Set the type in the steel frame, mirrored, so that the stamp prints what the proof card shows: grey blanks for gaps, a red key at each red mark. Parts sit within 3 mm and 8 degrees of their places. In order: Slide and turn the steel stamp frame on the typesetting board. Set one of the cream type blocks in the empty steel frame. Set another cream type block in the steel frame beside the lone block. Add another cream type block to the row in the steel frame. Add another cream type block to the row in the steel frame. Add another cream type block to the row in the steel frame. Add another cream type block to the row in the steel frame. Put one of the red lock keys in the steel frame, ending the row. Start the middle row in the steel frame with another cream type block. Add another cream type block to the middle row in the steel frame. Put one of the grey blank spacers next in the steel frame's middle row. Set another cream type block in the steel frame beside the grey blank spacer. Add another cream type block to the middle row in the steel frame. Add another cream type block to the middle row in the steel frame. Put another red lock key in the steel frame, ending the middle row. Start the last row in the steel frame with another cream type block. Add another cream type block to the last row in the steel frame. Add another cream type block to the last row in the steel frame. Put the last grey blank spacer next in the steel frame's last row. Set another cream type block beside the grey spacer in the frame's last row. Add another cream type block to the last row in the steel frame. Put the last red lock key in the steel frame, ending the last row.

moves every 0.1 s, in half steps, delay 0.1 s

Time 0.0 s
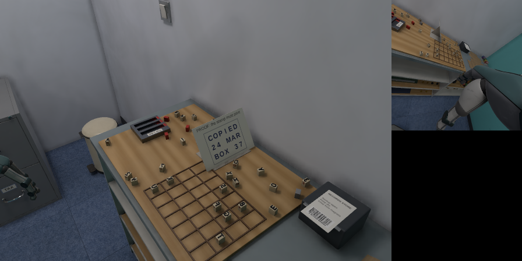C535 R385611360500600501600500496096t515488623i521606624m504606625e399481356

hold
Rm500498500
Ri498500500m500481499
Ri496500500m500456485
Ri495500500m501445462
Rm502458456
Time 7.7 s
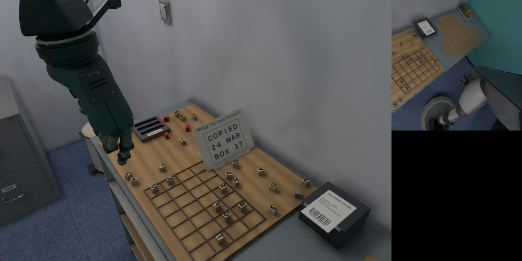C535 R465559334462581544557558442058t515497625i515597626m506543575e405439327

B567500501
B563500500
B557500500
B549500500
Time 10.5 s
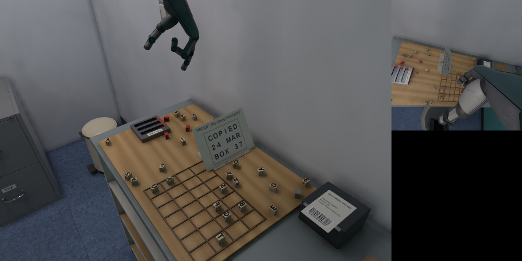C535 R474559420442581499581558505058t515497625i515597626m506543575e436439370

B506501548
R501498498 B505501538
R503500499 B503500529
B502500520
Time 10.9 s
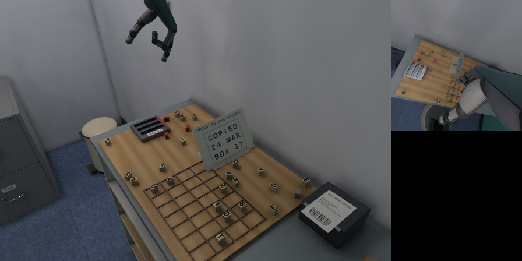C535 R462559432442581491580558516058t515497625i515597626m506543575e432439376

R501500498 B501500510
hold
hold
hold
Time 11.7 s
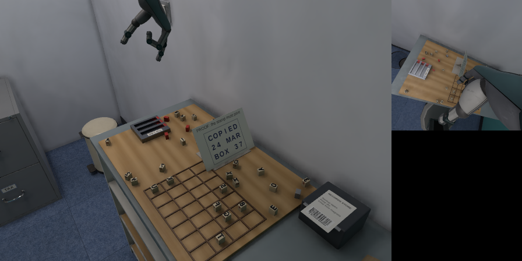C535 R460561434443581490579558518058t515497625i515597626m506543575e431442377

R500540500e500542500
R498548499e501546503
R500554500e504548505
R500550500e502546504
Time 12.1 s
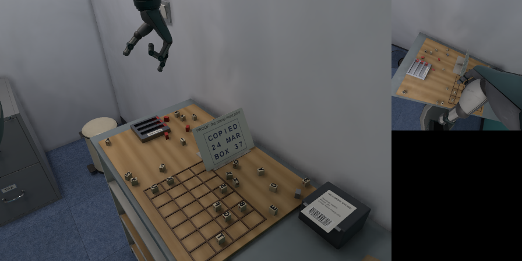C535 R460570434443581490579558518058t515497625i515597626m506543575e432451378

R500544500e500544500
R498544499e500544500
R498542499e500542500
R500542500e500542500
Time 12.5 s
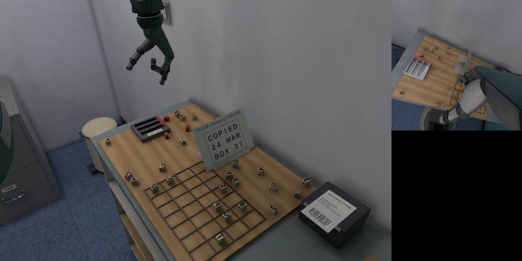C535 R460580434443581490579558518058t515497625i515597626m506543575e432460378

R502540501e500542500
R500542500e500544500
R500542500e498542499
R500544500e500544500
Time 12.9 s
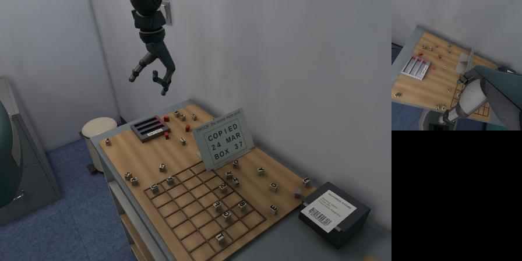C535 R460589434443581490579558518058t515497625i515597626m506543575e432469378

R501542498e500542500
R501544498e500542500
R500540500e500542500
R500542500e500542500
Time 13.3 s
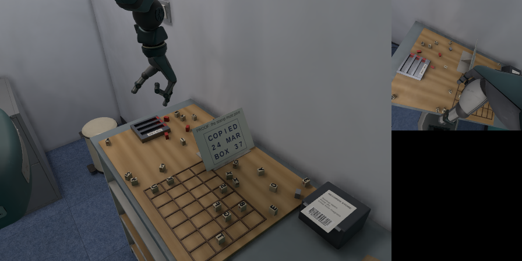C535 R460599434443581490579558518058t515497625i515597626m506543575e432478378

R500540500e498540499
R500540500e500542500
R500540500e498542499
R500542500e500542500
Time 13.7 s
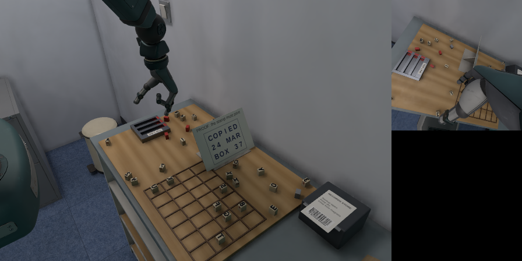C535 R460606434443581490579558518058t515497625i515597626m506543575e432487378

R500542500e500542500
R500544500e500542500
R500542500e500542500
R500540500e500542500
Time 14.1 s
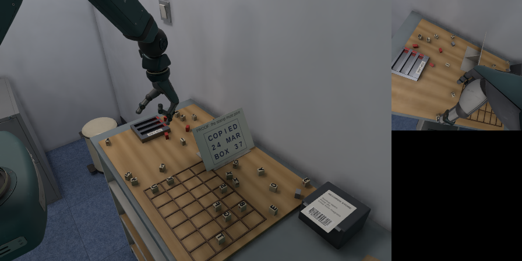C535 R460615435443581490579558518058t515497625i515597626m506543575e432496378

R500536500e498540496
R501530498e497536493
R501520498e498524496
Re498512499
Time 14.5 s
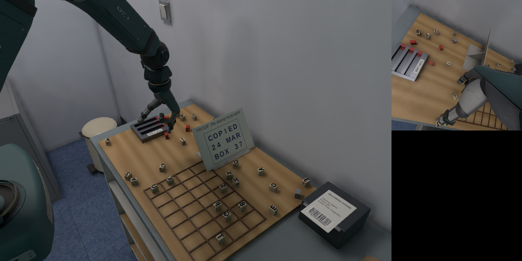C535 R460622434443581490579558518058t515497625i515597626m506543575e431503377

R500502500
hold
hold
R496508514503494499500
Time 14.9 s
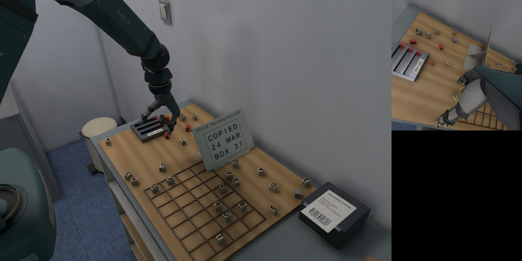C535 R460623434443581490579558518058t515497625i515597626m506543575e431503377

R493516531505484496500
R488524554511472490500
R481530571518458486500
R473538589527442476500
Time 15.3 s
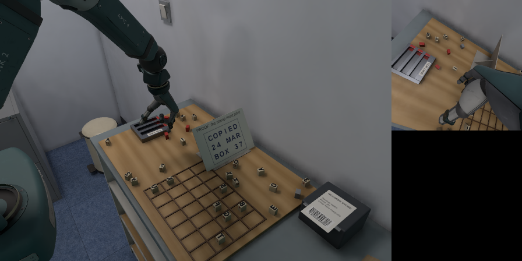C535 R458627444450586486577551537058t515497625i515597626m506543575e430507383

R463544600532430468500
R455544602534426465500
R451542597533430462500
R452538588530440464500
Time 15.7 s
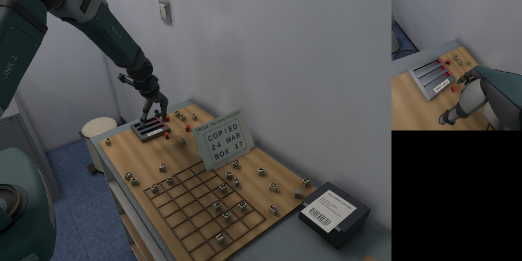C535 R450638467483598489551518584058t515497625i515597626m506543575e426514392

R454536577524450470500
R460530564518464478500
R466524550515474483500
R480518532509484489500
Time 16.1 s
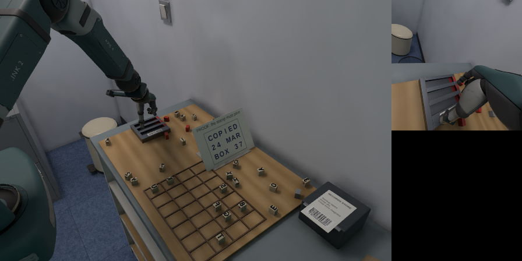C535 R444643479498600498532503595058t515497625i515597626m506543575e422521399

R491514518
R499510509
hold
hold
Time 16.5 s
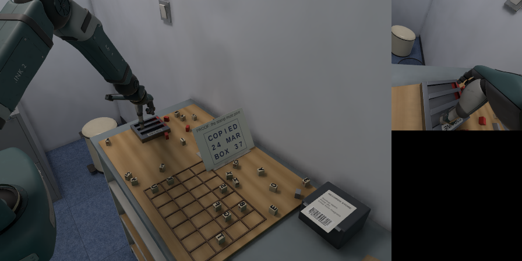C535 R443645481500600499529501596058t515497625i515597626m506543575e421524401

R500500500
hold
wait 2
R500514500
R502526501
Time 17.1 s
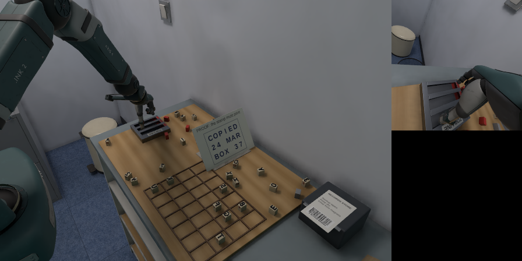C535 R443647481500600499529501596058t515497625i515597626m506543575e421524401

R502528501
R500520500
R500518500
R500518500
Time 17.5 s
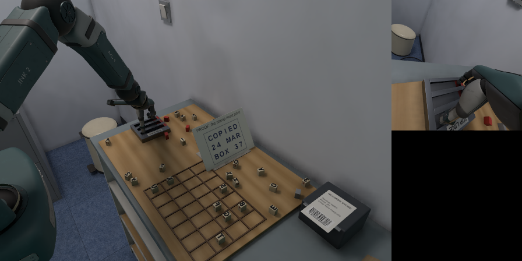C535 R443651482500600499529500596058t515497625i515597626m506543575e422528403

R501514498501504503500
R501506498504508505500
R501502498503512507500
R501502498502512508500
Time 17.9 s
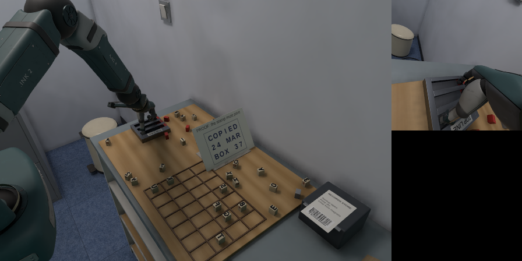C535 R443653482497600501534500594059t514497625i515597626m506543575e422529403

R500502496504512509500
R498500492504514509500t501500500
R497500489504514509500t502500500
R497502486505512508500
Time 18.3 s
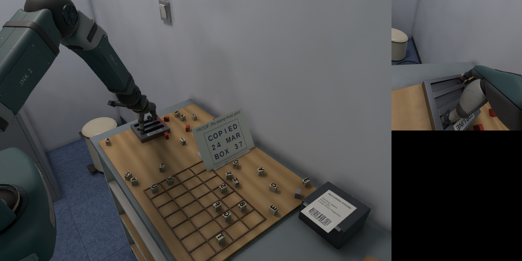C535 R443653481491600504543500590056t512500625i515597625m506543575e423528403

R496502483505512508500t505497500
R494504482504514509500t505495499
R494504482504514509500t507492499i499497500
R496504481506514509500t509490499
